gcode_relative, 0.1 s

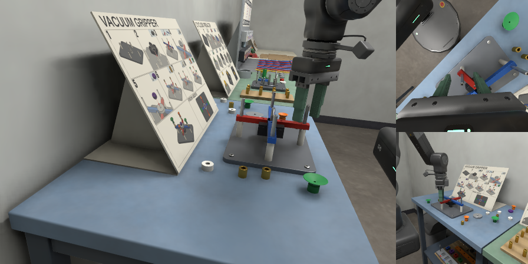R 373 70 85, 0 0 -100, 57 82 0, 54. Camera 426 703 257, 27 -89 -36, -95 -31 5

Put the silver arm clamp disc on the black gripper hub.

G91 G1 X0.1 Y-0.4 Z-0.1 A0.0 B0.0 C0.0 S67.1
